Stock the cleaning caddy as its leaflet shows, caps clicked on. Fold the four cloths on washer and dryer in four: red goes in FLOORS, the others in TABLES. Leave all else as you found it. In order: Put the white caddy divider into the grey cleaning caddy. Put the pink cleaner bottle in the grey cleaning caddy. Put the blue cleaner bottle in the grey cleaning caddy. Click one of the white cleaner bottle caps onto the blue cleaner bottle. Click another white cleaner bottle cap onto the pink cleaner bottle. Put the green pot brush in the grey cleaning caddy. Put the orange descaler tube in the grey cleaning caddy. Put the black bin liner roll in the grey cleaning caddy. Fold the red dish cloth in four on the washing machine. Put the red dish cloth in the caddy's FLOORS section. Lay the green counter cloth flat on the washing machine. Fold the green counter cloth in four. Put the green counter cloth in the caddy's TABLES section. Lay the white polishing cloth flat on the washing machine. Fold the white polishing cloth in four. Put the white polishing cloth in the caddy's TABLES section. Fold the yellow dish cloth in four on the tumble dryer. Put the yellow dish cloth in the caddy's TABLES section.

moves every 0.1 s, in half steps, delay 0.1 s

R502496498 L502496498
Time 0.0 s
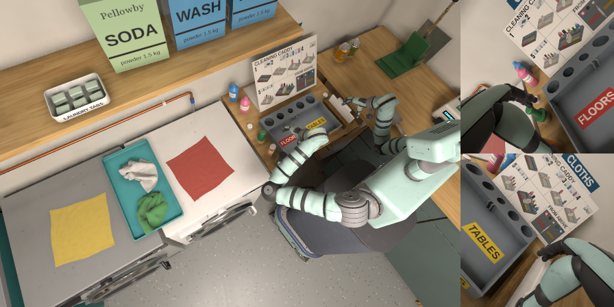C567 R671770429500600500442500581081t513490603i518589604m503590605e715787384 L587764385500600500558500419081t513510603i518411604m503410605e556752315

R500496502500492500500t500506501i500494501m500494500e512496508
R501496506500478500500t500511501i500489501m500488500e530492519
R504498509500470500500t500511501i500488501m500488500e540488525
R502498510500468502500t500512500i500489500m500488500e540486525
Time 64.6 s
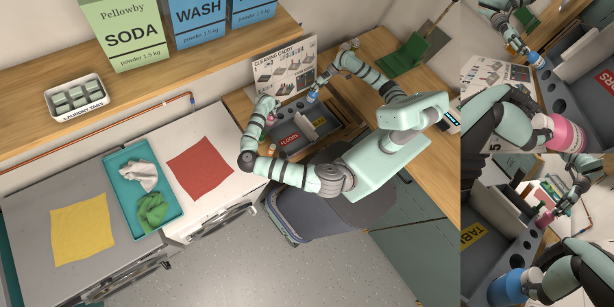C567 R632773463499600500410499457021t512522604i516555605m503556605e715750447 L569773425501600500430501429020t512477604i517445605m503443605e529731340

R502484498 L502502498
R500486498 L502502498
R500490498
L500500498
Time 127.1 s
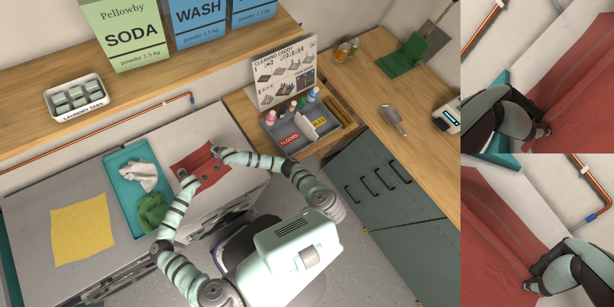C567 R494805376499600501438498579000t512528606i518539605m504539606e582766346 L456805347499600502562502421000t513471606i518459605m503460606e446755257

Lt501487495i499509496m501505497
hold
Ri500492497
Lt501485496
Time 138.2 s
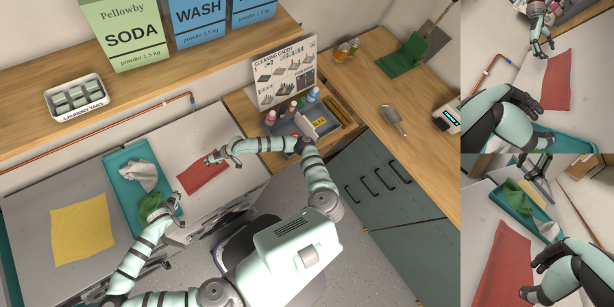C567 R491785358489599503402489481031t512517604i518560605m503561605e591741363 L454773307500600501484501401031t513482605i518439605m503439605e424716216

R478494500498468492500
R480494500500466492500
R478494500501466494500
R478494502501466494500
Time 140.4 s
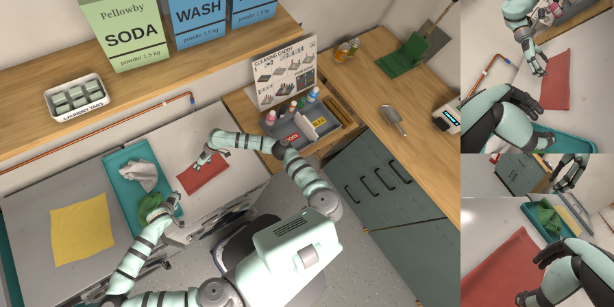C567 R480793357499600498421498439050t512509605i518571605m503571605e567742357 L454773307500600500484500401031t513482605i518439605m503439605e424716216

R497530494500502500500
R502522498
R502518498
R502516500 L504498501
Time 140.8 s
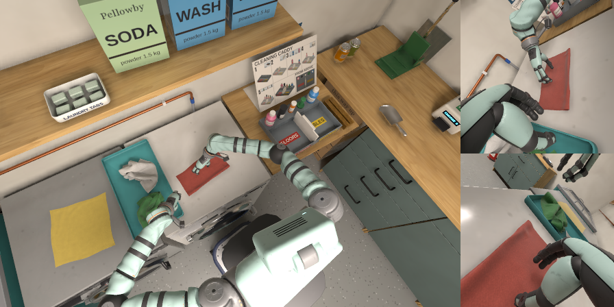C567 R479801356499600499420498440052t512507604i518571605m503571605e566746355 L454773307500600500484500401031t513482605i518439605m503439605e424716216

R502512500
R504508499
R504504499
R502504500
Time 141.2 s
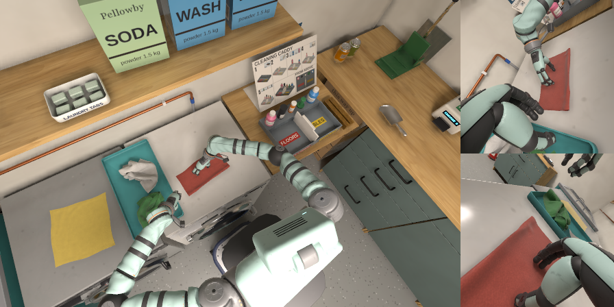C567 R479805356499600499420498440052t512507604i518571605m503571605e565748353 L454773307500600500484500401031t513482605i518439605m503439605e424716216

hold
hold
R504500499
hold
Rt500503500i500497500m500497500 L502496500
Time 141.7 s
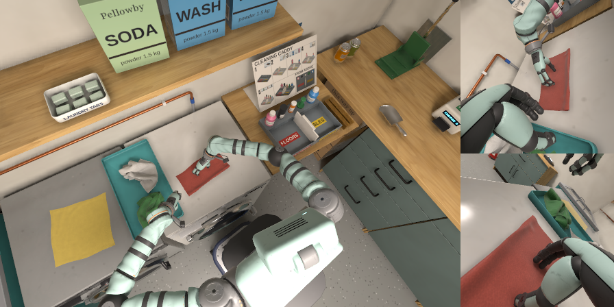C567 R478805356499600499420498440052t512507604i518571605m503571605e565748353 L454773307500600500484500401031t513482605i518439605m503439605e424716216

Rt500505500i500495500m500495500
Ri500495500
Rt500505500i500495500m500495500
Rt500505500i500495500m500495500
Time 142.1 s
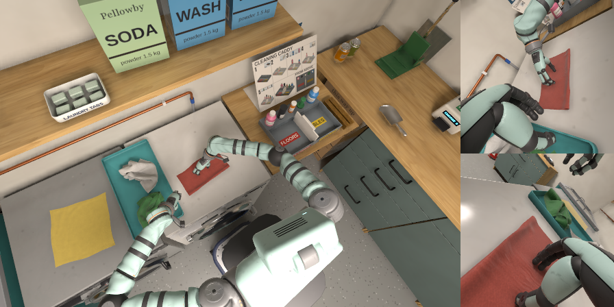C567 R479805356499600499420498440046t512509604i518567605m503567605e565748353 L454773307500600500484500401031t513482605i518439605m503439605e424716216

Ri500495500m500495500
Rt501505500i500495500m500495500
Rt501505500i500495500m500495500
Ri500495500m500495500
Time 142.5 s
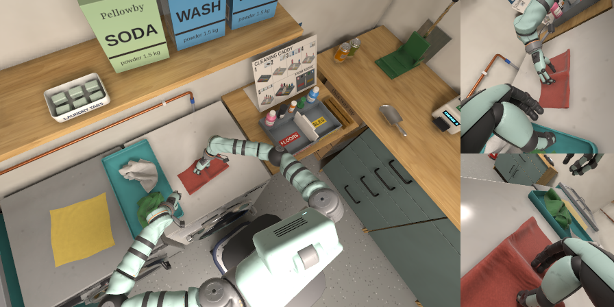C567 R479805356499600499420498440037t512512604i518561605m503561605e565748353 L454773307500600500484500401031t513482605i518439605m503439605e424716216

Rt500505500i500495500m500495500
Rt500505500i500495500m500495500
Rt500505500i500495500m500495500
Rt500505500i500495500m500495500
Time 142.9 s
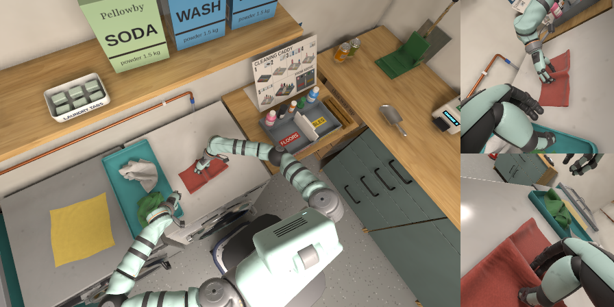C567 R479805356499600499420498440027t512516604i518555605m503555605e565748353 L454773307500600500484500401031t513482605i518439605m503439605e424716216

Rt500505500i500495500m500495500
Rt500505500i500494500m500495500
Rt500506500i500494500m500495500
Rt501506500i500494500m500495500
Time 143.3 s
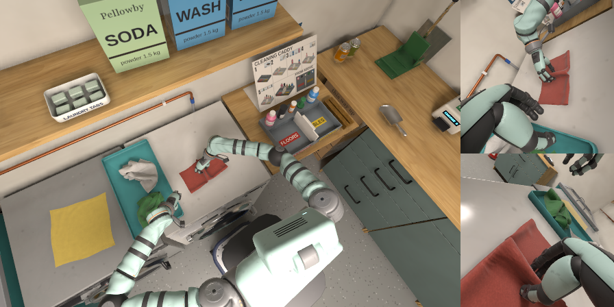C567 R479805356499600499420498440017t512520605i518549606m503549605e565748353 L454773307500600500484500401031t513482605i518439605m503439605e424716216

Rt501506500i500494500m500495500
Rt500506500i500494499m500495500
Rt500506500i500493498m500495500
Rt500506500m500494500
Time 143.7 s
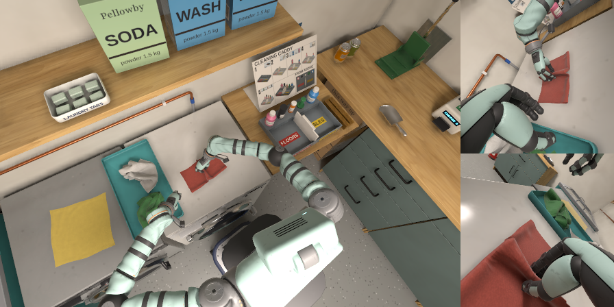C567 R478805356499600499420498440005t512526605i518543606m503544605e565748353 L454773307500600500484500401031t513482605i518439605m503439605e424716216

Rt500507500i500496499m500495500
Rt500505499i500499500m501498499
Rt501510497i499495498m501497498
Rt501515495i499491496m501495497
hold
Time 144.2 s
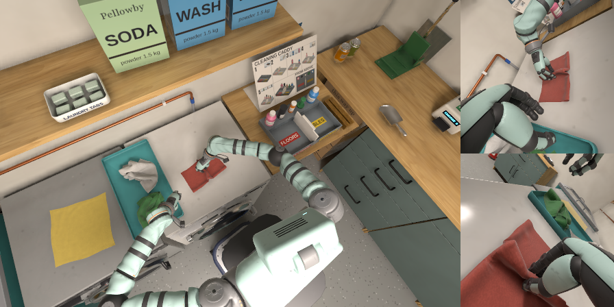C567 R479805356499600499420498440001t512528605i518542605m504541606e565748353 L454773307500600500484500401031t513482605i518439605m503439605e424716216

hold
Ri498492497
hold
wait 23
R502492500
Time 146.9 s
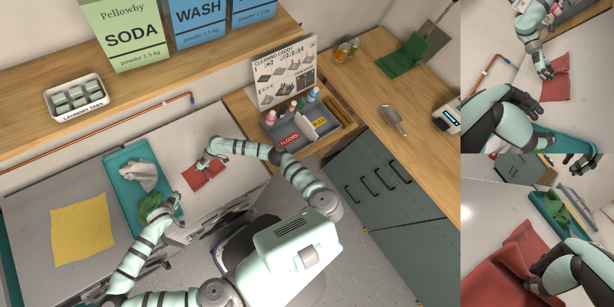C567 R479805356499600499420498440000t512528605i518541605m504540606e565748353 L454773307500600500484500401031t513482605i518439605m503439605e424716216

R502484500
R504480497
R504478497
R504478499
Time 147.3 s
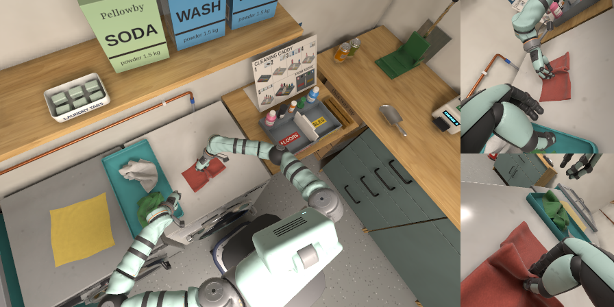C567 R479802356499600499420498440000t512528605i518541605m504540606e566747354 L454773307500600500484500401031t513482605i518439605m503439605e424716216

R502476500
R502466500
R502458500
R504456499e503474514
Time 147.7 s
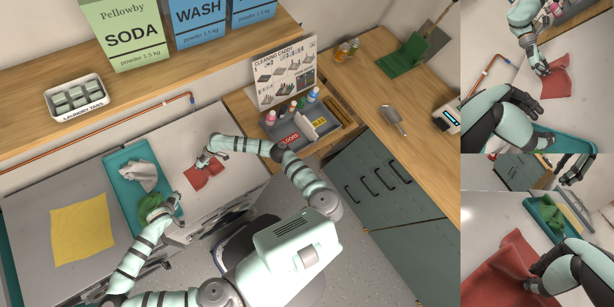C567 R478796356498600499420498440000t512528605i518541605m504540606e566745356 L454773307500600500484500401031t513482605i518439605m503439605e424716216

R504454499
R502452498
R502452500
R502454498
